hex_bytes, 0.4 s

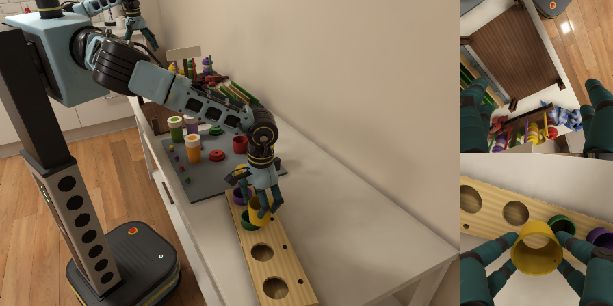R 51 549 588, -1 100 1, -50 -1 87, 42, tips 19 -28 130, 19 29 131, -19 30 131, -19 -29 131. L -409 360 1415, 0 100 5, -100 0 8, 112, tips 19 66 131, 19 -66 131, -19 -66 131, -19 66 131. Base. Camera 707, -3 55 83, 100 5 0

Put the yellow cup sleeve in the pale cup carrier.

8B067C9FB8017F98C0C2A800800800800800800800800800800800800800800800800800800000800800800800800800800800800800800800800800800
